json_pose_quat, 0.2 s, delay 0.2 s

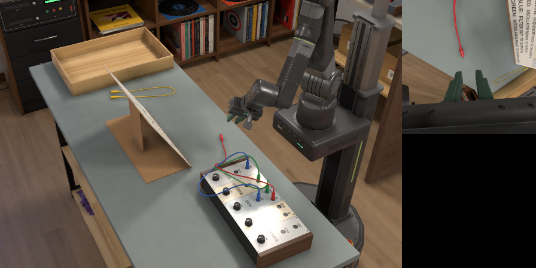R 419 -39 1003, 10 -57 -82, 83 -40 38, 22. Base. Camera 1241 1156 2118, -39 -67 -63, -87 50 0
{"arm": {"position": [0.419, -0.039, 1.003], "rotation": [0.285, 0.831, 0.466, -0.099], "gripper": 0.022}, "base": [0.000, 0.000, 0.000]}

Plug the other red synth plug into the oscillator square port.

{"arm": {"position": [0.435, -0.065, 0.938], "rotation": [0.219, 0.767, 0.548, -0.250]}}
